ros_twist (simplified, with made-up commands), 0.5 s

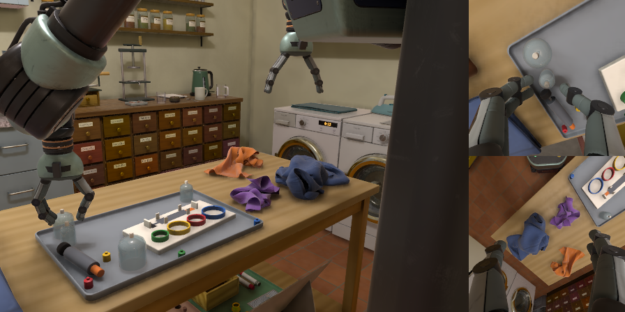R 642 -27 341, 0 0 -100, 0 100 0, 126, tips 0 -75 146, 12 74 147, -12 74 147. L 421 541 76, 0 0 -100, 12 -99 0, 41, tips 0 29 145, 12 -29 146, -12 -29 146. Base. Camera -372 261 429, 96 -12 -27, -12 -99 2

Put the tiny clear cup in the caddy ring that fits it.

right_twist: {linear: {x: 0.000, y: 0.000, z: 0.000}, angular: {x: 0.00, y: 0.00, z: 0.00}}
right_gripper: {position: 0.126}
right_thumb: {thumb_x: 0.000, thumb_y: 0.000, thumb_z: 0.000}
right_index: {index_x: 0.000, index_y: 0.000, index_z: 0.000}
right_middle: {middle_x: 0.000, middle_y: 0.000, middle_z: 0.000}
left_twist: {linear: {x: 0.001, y: -0.001, z: -0.068}, angular: {x: 0.00, y: -0.01, z: 0.22}}
left_gripper: {position: 0.023}
left_thumb: {thumb_x: 0.000, thumb_y: -0.017, thumb_z: 0.000}
left_index: {index_x: 0.000, index_y: 0.016, index_z: 0.001}
left_middle: {middle_x: 0.000, middle_y: 0.016, middle_z: 0.001}
cmd_vel: {linear: {x: 0.000, y: 0.000}, angular: {z: 0.000}}
